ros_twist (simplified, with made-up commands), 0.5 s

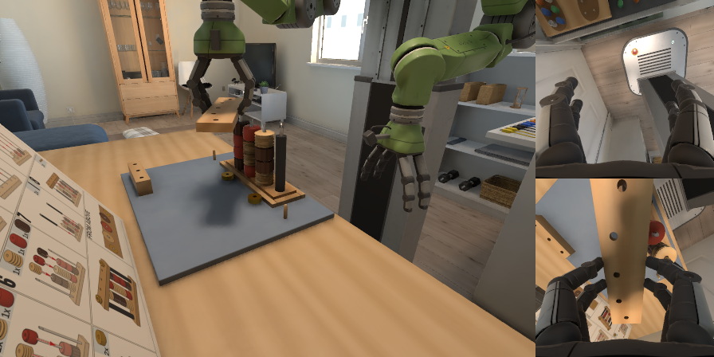R 440 -9 982, 0 0 -100, -85 53 0, 54, tips 19 -35 146, 18 35 146, -18 35 146, -18 -35 146. L 142 197 808, 0 0 -100, -26 -97 0, 126, tips 18 74 147, 18 -74 147, -18 -74 147, -18 74 147. Base. Camera 665 528 1095, -47 -77 -43, -85 52 0

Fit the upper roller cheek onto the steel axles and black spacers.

right_twist: {linear: {x: -0.032, y: -0.006, z: -0.001}, angular: {x: 0.00, y: -0.01, z: 1.03}}
right_gripper: {position: 0.039}
right_thumb: {thumb_x: 0.000, thumb_y: 0.000, thumb_z: 0.000}
right_index: {index_x: 0.000, index_y: 0.000, index_z: 0.000}
right_middle: {middle_x: 0.000, middle_y: 0.000, middle_z: 0.000}
right_ring: {ring_x: 0.000, ring_y: 0.000, ring_z: 0.000}
left_twist: {linear: {x: 0.000, y: 0.000, z: 0.000}, angular: {x: 0.00, y: 0.00, z: 0.00}}
left_gripper: {position: 0.126}
left_thumb: {thumb_x: 0.000, thumb_y: 0.000, thumb_z: 0.000}
left_index: {index_x: 0.000, index_y: 0.000, index_z: 0.000}
left_middle: {middle_x: 0.000, middle_y: 0.000, middle_z: 0.000}
left_ring: {ring_x: 0.000, ring_y: 0.000, ring_z: 0.000}
cmd_vel: {linear: {x: 0.000, y: 0.000}, angular: {z: 0.000}}
